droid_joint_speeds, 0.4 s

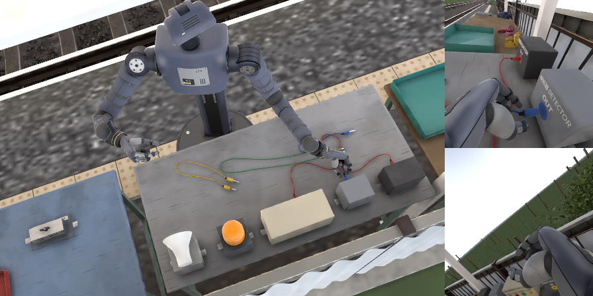R joints 35 38 -7 121 -89 52 -121, 498 -108 482, -11 99 -12, 97 13 20, 13, tips 15 27 125, 15 66 125, 6 44 74, -10 40 66, -22 39 60. L joints -3 18 32 96 -23 -63 109, 432 650 49, 63 31 -71, 44 -90 0, 13, tips 14 -27 125, 15 -66 126, 7 -44 68, -10 -41 61, -21 -39 55. Torso joints 780. Base. Camera 1136 287 1930, -40 -9 -91, -3 100 -9

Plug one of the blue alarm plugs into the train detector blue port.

[0.00, 0.00, 0.00, 0.00, 0.00, 0.00, 0.00, 0.87, 0.000, 0.000, 0.000, 0.000, 0.000, 0.000, 0.000, 0.000, 0.000, 0.000, 0.000, 0.000, 0.000, 0.000, 0.000, -0.04, -0.02, 0.02, 0.04, 0.00, 0.01, 0.00, 0.89, 0.003, -0.002, 0.000, 0.001, 0.002, 0.000, -0.002, 0.001, 0.014, 0.000, 0.001, 0.005, 0.001, 0.000, 0.010, 0.000, 0.000, 0.000, 0.000]
